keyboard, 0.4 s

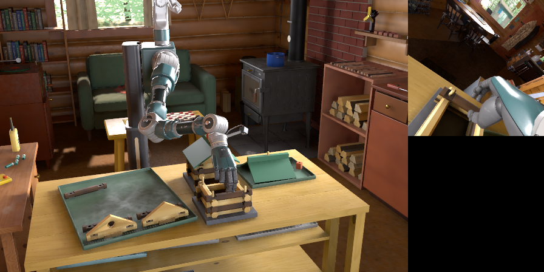R 72 690 1399, 0 100 -3, 26 -3 -97, 27, tips 15 26 124, 24 68 125, 6 67 125, -10 41 61, -22 40 55. Base. Camera 810, -1 34 94, 100 2 0

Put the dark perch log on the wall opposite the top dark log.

> a27 r22 s4 q1 x1 ring 0 -1 3 little 1 -1 3
